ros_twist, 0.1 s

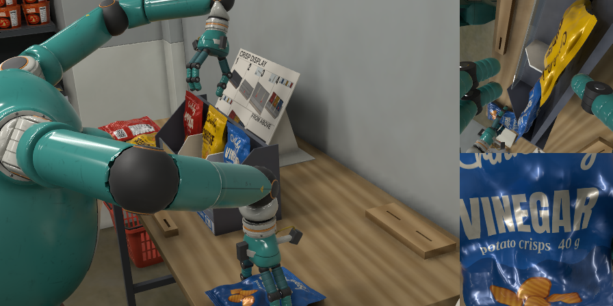R 374 -387 -18, 0 0 -100, 9 -100 0, 114, tips 0 -68 145, 12 64 146, -12 62 146. L 486 188 241, -33 -29 -90, 88 24 -41, 59, tips 0 39 146, 12 -38 146, -12 -37 146. Base. Camera 0 -1310 672, 31 88 -36, 93 -36 -7

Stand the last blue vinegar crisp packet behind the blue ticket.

right_twist: {linear: {x: -0.005, y: 0.004, z: 0.109}, angular: {x: 0.00, y: 0.00, z: 0.00}}
right_gripper: {position: 0.093}
right_thumb: {thumb_x: 0.000, thumb_y: 0.031, thumb_z: 0.006}
right_index: {index_x: 0.000, index_y: -0.029, index_z: 0.006}
right_middle: {middle_x: 0.000, middle_y: -0.023, middle_z: 0.007}
left_twist: {linear: {x: -0.012, y: -0.146, z: 0.031}, angular: {x: -0.21, y: 0.37, z: 0.38}}
left_gripper: {position: 0.060}
left_thumb: {thumb_x: 0.000, thumb_y: 0.000, thumb_z: 0.000}
left_index: {index_x: 0.000, index_y: 0.000, index_z: 0.000}
left_middle: {middle_x: 0.000, middle_y: 0.000, middle_z: 0.000}
cmd_vel: {linear: {x: 0.000, y: 0.000}, angular: {z: 0.00}}
